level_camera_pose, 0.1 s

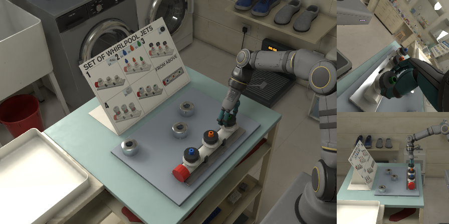R 158 906 869, 1 100 0, -68 1 -73, 44, tips 13 10 105, 18 67 105, 4 68 105. Base. Camera 1849, -4 70 71, 100 6 0
R539726467501600500432501427044t500500500i500500500m500500500 B500500500

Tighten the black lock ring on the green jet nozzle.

R539726467500600500401500484029t501514498i499492499m500495499
